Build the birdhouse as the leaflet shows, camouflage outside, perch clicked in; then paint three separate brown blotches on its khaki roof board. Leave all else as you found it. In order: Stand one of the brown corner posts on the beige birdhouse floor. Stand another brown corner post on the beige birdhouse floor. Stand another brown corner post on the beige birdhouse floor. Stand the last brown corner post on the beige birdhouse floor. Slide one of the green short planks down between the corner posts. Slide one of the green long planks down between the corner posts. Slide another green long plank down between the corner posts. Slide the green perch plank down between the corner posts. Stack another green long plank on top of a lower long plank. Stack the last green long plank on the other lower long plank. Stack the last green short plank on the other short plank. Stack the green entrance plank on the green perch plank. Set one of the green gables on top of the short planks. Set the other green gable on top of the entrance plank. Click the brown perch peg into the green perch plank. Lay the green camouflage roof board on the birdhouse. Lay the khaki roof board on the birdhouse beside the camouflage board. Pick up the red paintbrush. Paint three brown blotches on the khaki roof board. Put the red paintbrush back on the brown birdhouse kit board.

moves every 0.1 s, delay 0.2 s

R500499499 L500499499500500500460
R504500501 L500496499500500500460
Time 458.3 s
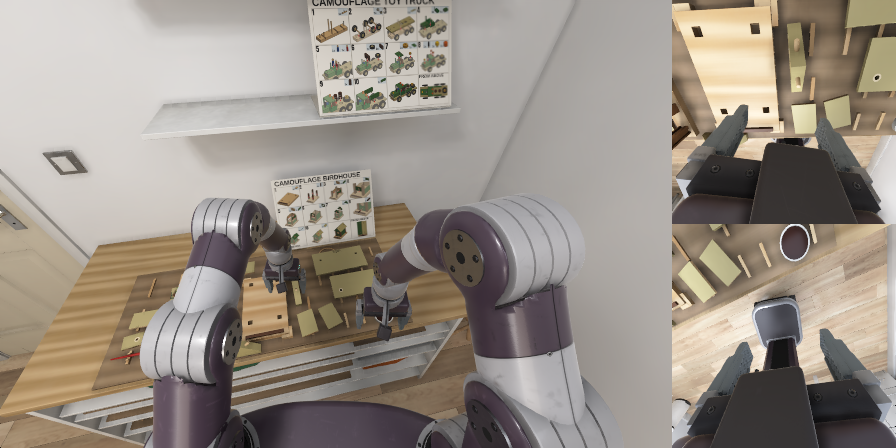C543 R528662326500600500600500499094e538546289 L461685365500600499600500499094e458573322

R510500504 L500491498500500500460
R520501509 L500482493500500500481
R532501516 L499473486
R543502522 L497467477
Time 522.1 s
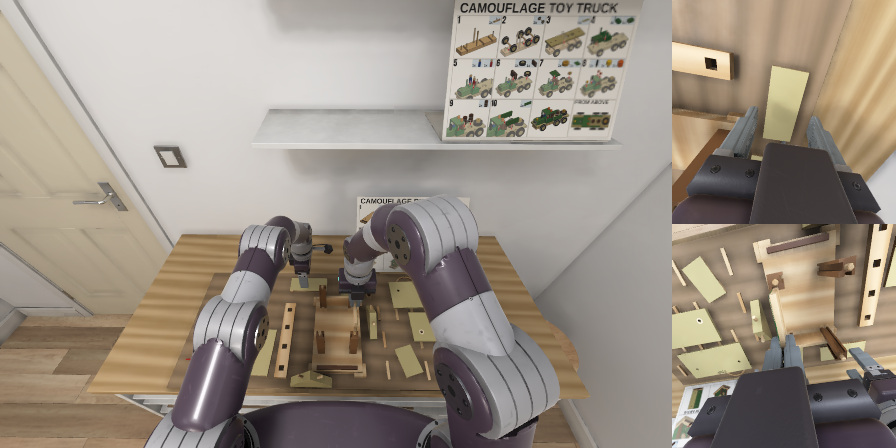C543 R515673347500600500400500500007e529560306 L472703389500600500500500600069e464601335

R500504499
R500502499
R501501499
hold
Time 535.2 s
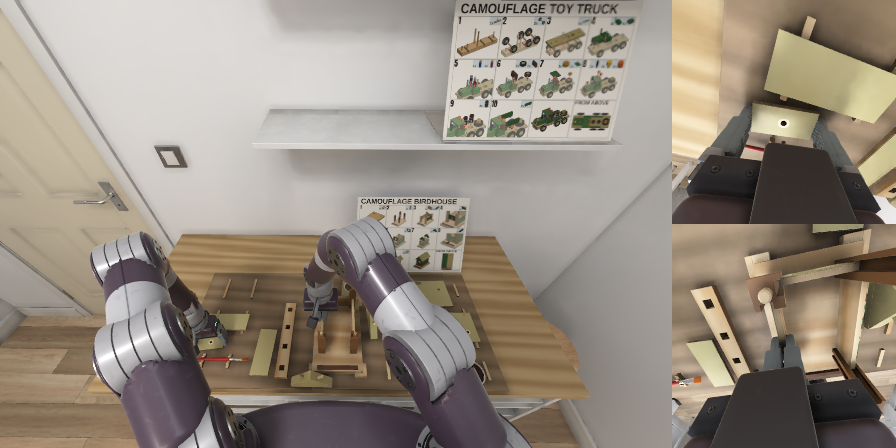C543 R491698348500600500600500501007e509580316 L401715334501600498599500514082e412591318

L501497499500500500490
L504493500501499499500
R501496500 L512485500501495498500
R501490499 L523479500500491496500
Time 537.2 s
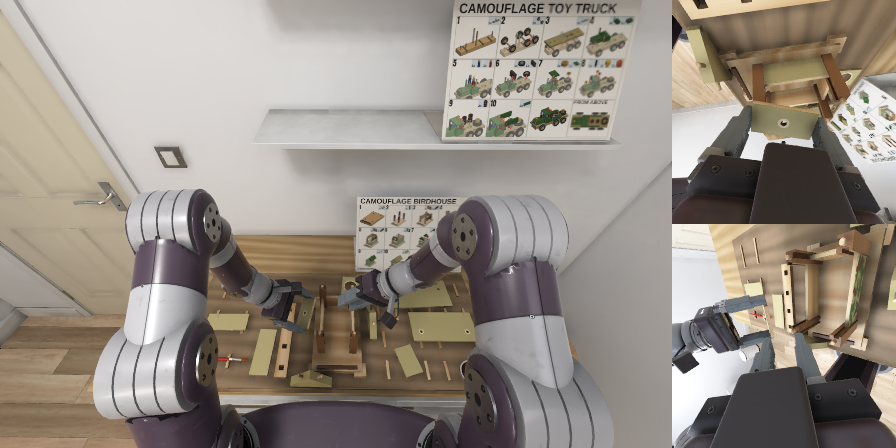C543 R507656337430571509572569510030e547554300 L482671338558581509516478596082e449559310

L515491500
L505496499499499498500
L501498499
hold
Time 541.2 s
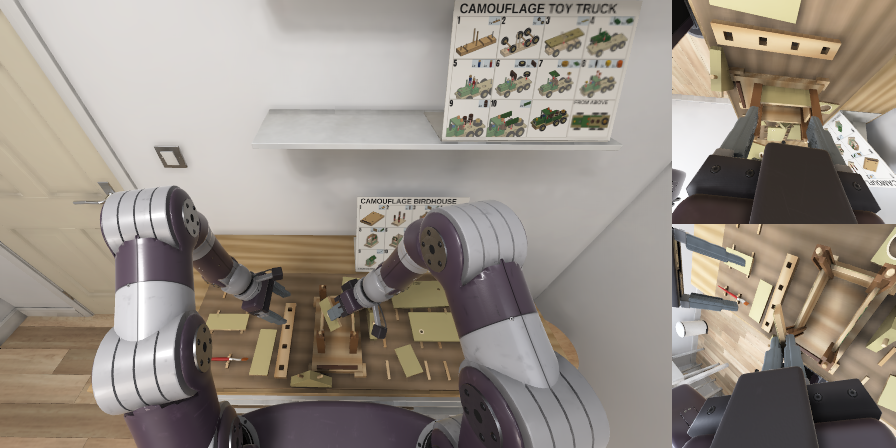C543 R499667334448585506570538560008e538556299 L460674342547588507501492600069e441559310

R506504491510467478500 L441529508498499516500
R507505491507467479500 L441529509498499516500
R507506491504468480500 L442528509498499516500
R506506492502471482500 L444527509498499516500
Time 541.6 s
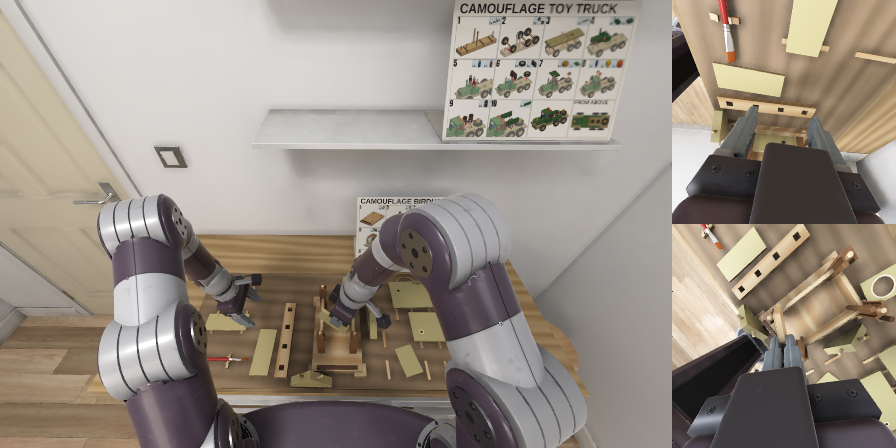C543 R502669331476597503539507592008e531553297 L435687346527596504501496600069e431567315

R505505495501479487500 L450524507499499515500
R504505496500487492500 L460519505499499512500
R503503497500493496500 L474512504500499508500
R503502498 L487506502500500505500
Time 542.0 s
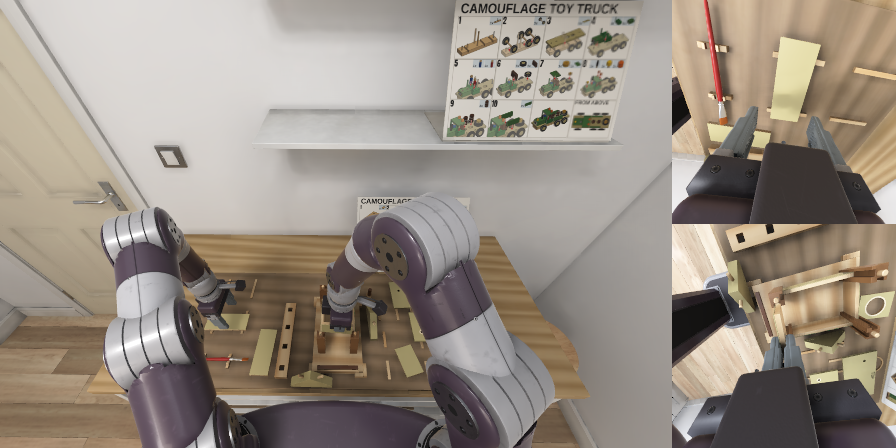C543 R504671328497600500503500600008e524553297 L413698349508600501501499600069e423578320

L495501500500500503500
R501500498
hold
hold
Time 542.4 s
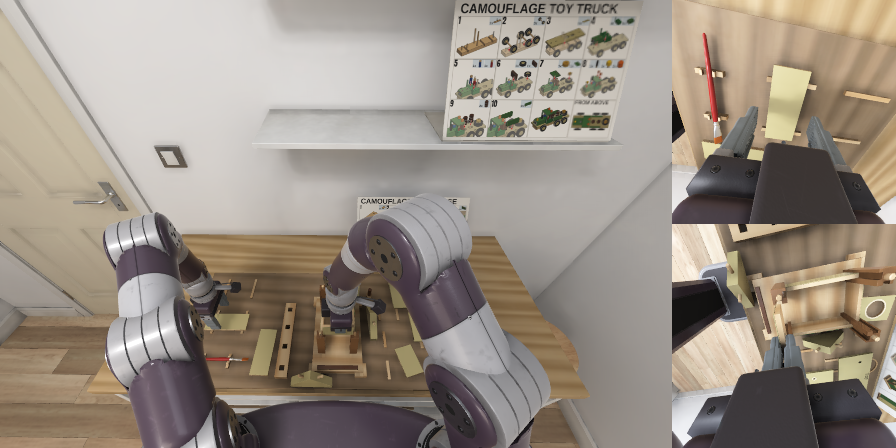C543 R504672328500600500499500600008e522554297 L407701350502600501500499600069e421582321

R501499499
hold
R502499499
R502499499 L502499499
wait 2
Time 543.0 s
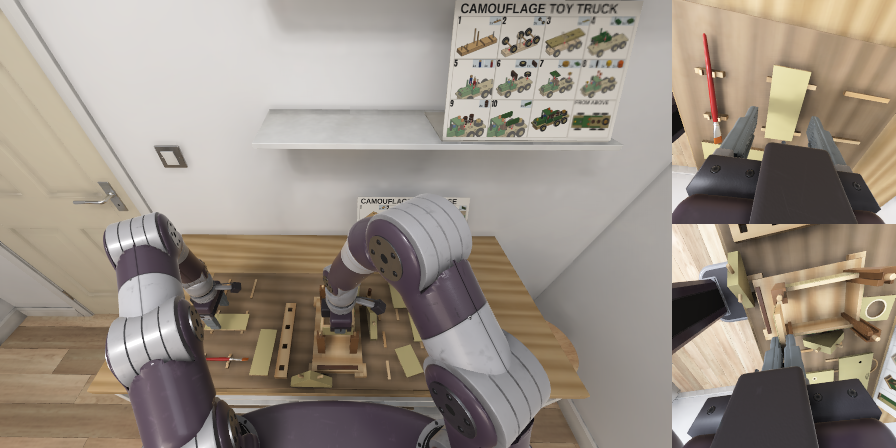C543 R504672328500600500499500600008e522554297 L407701350502600501500499600069e421582321

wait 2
R501501499
R501502500
R501503500500500499500
R501505500
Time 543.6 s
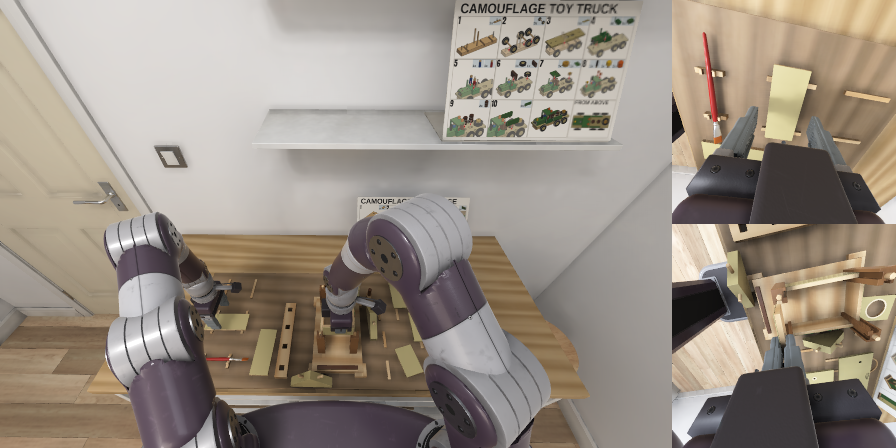C543 R504672328500600500499500600008e522554298 L407701350502600501500499600069e421582321

R500506499
R500505499
R501505499500501500500
R501505499
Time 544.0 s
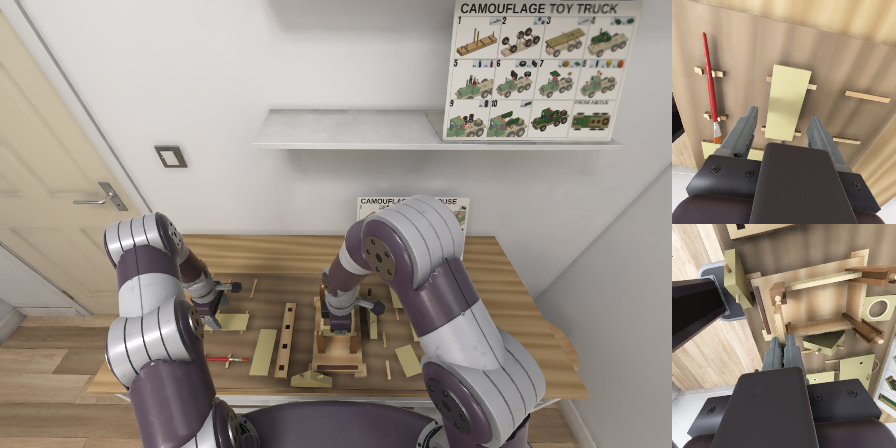C543 R504675328501600500499500600008e521556299 L407701350502600501500499600069e421582321

R501504500500500500500
hold
R501500499
hold
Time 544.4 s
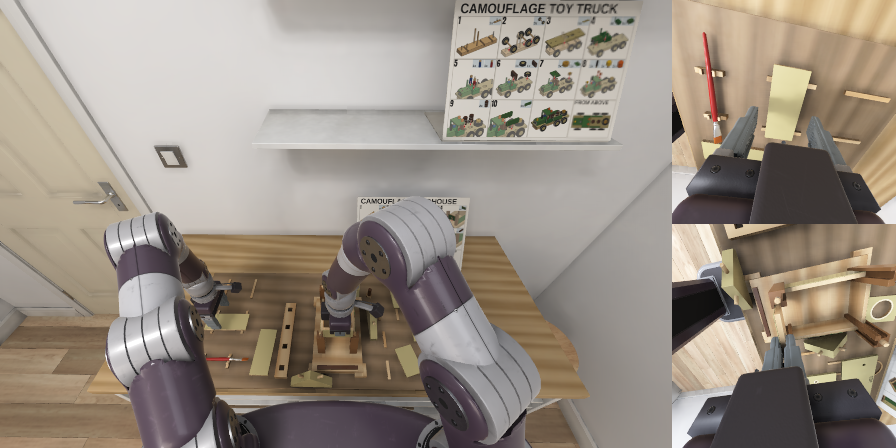C543 R504677328501600499500501600008e520557301 L407701350502600501500499600069e421582321

hold
R501503499 L496502500500500501500
R501508499 L491506500
R501515499 L487513500
R500520499 L486518500500499501500
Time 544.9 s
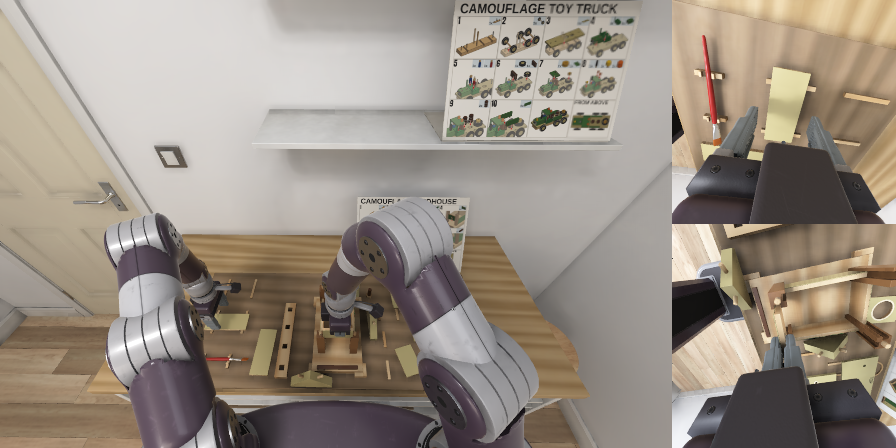C543 R504678328501600499500501600008e520558301 L406702351501600500500500600069e421582321

R501526499 L489520500
R501529499 L493519499
R501530499 L498514499
R501529499 L501507499500500500460
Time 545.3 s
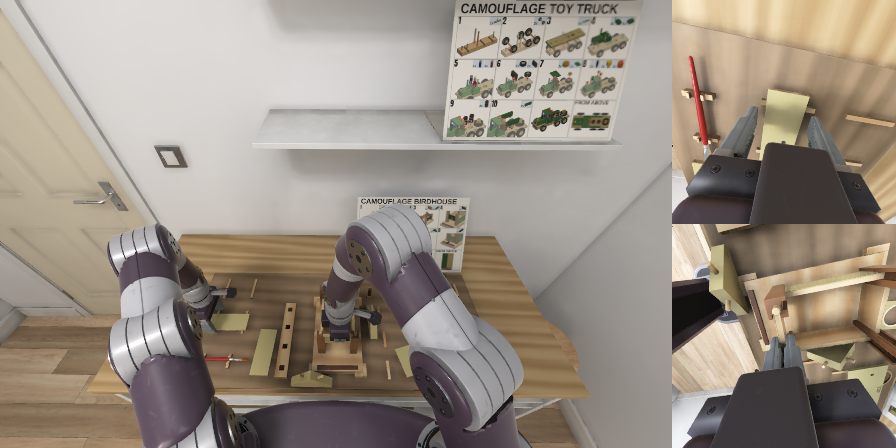C543 R504688328501600499500501600008e517564306 L401710351501600500499500600069e417590323

R501525499 L501502499500500500460
R501520499 L501500499500500501460
R501513499 L501499499500500501490
R501507499501500500515 L501499499500500500490
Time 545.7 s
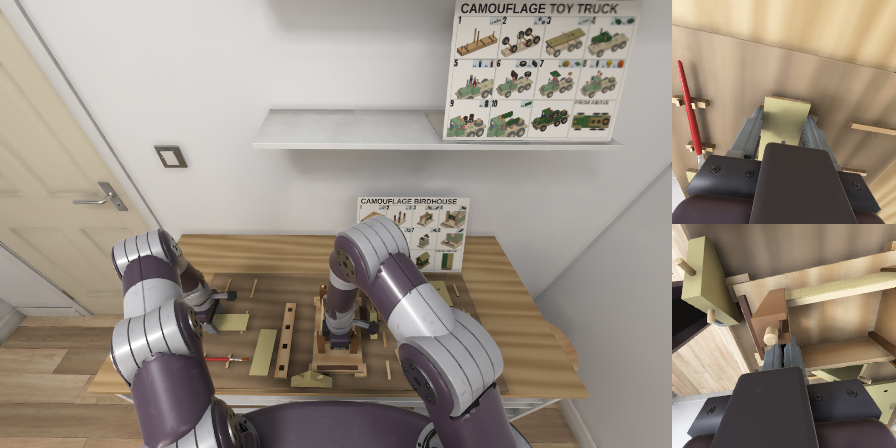C543 R504700328501600499500501600008e513575311 L400714351501600500499500600054e416594323

L501497499500500500490
L503493499500501500500
R501496500 L511487499500505498500
R501491499 L521482498501510496500
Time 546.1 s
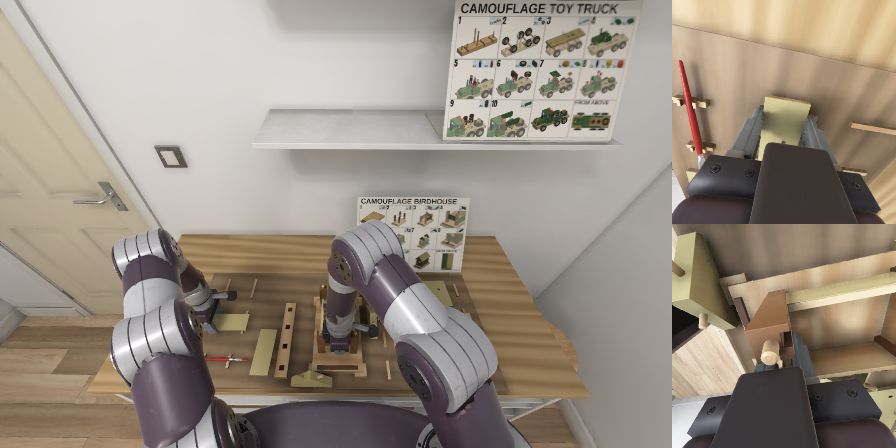C543 R504703328501600500500500600023e512578313 L400713351501600500500500600054e416593323

R501482499500501501500 L534476498502516493500
R501474499500503502500 L547473498503522490500
R501467501500508505500 L556471498505526488500
R501464503500515509500 L560471497506528487500
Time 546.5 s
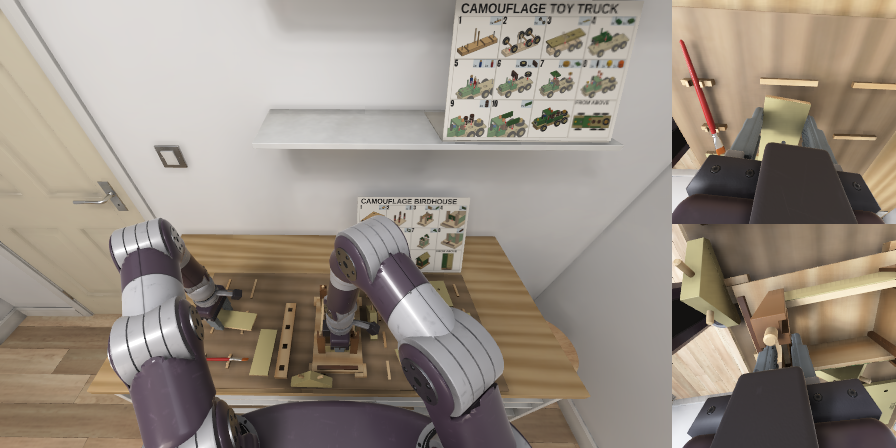C543 R504698328500600500501500600023e513575311 L411705350508600501518497598054e420586322

R502464504499523513500 L561471496508529486500
R502466506497529517500 L561470496509528486500e521478495
R502469507495532520500 L561470496511528487500
R502471508493534521507 L561470497512528487500
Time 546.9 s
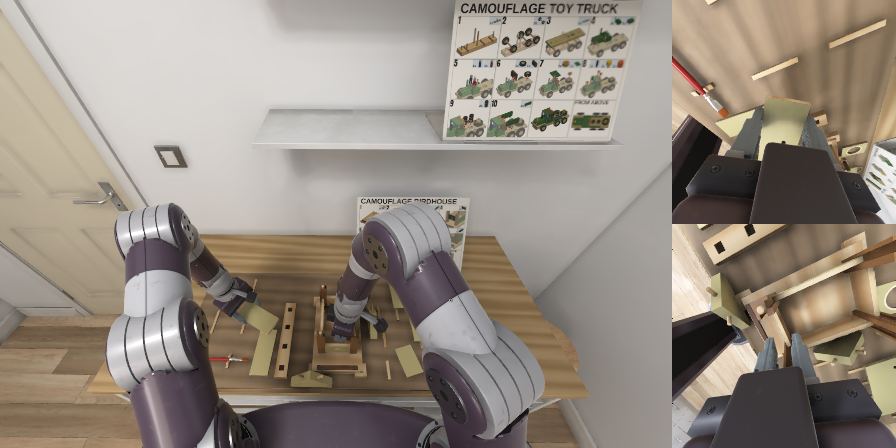C543 R504683330486599501528503596023e522563305 L436693350526596504554482582054e430575320

R502472509490534522500 L561470497513527487500
R502473508487532522500 L561470497514526488500
R502473508485531522500 L560470497516525488500
R503473507484529522500 L559470497517525488500
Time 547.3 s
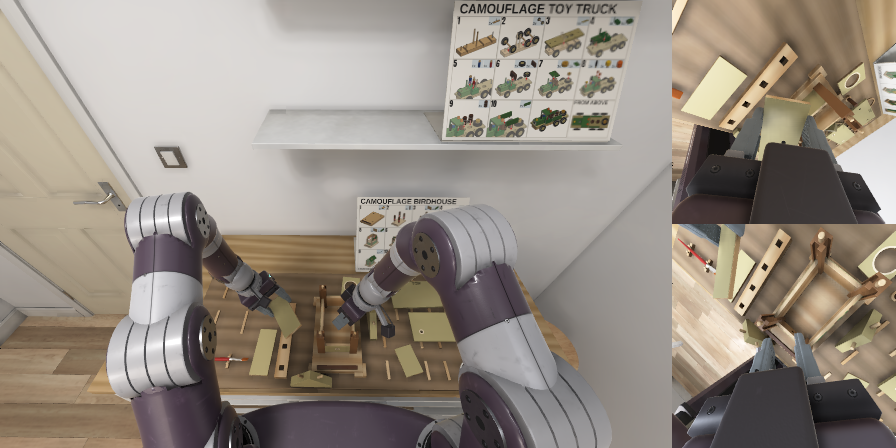C543 R505671334457590505566528570030e536558299 L461681349544589507576458550054e440567317

R503474506483526521500 L556471497517523488500
R502477506482522519500 L551473497517520489500
R502482504485517515500 L539479498514515492500
R501488502490511511500 L527485499509511494500
